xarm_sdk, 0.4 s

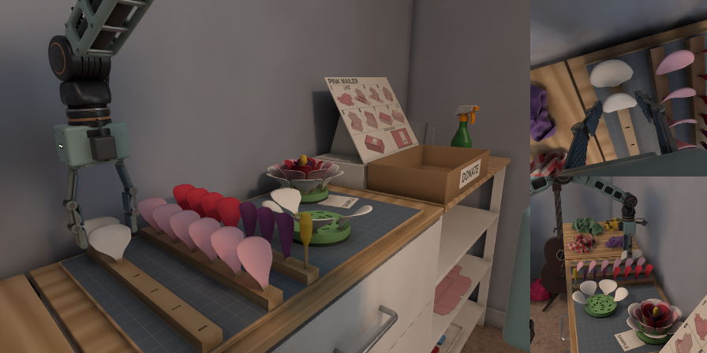R 671 170 883, 1 -1 -100, 0 -100 1, 72. Base. Camera 75 369 1108, 69 -68 -25, -71 -70 -3
arm.set_servo_cartesian([671.5, 170.3, 883.0, 179.7, -0.9, 0.2])
arm.set_gripper_position(443)
base.move(0.0, 0.0, 0.0)

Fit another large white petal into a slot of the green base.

arm.set_servo_cartesian([671.2, 169.3, 905.1, 179.7, -0.8, -0.3])
arm.set_gripper_position(440)
base.move(-0.1, 0.0, 0.0)
